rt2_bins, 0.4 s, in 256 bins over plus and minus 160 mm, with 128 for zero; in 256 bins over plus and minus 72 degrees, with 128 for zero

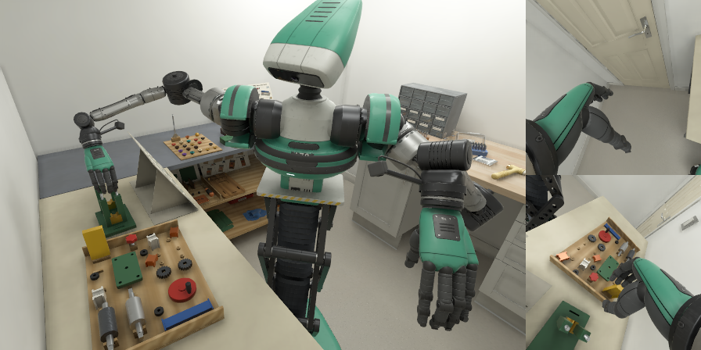R 122 -639 1100, -4 -5 -100, 65 76 -7, 41, tips 15 18 124, 21 75 126, 4 75 125, -13 76 122, -27 77 109. L 496 228 1234, 0 0 -100, -100 0 0, 96, tips 15 12 123, 21 -106 124, 4 -106 125, -13 -107 122, -28 -104 102. Base. Camera 883 38 1631, -86 -17 -48, -20 98 2

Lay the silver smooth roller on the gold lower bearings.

0 128 128 128 128 128 128 98 128 118 129 129 140 129 128 137 129 128 117 122 129 122 126 128 128 128 128 128 128 0 128 128 128 128 128 128 128 128 128 128 128 128 128 128 128 128 128 128
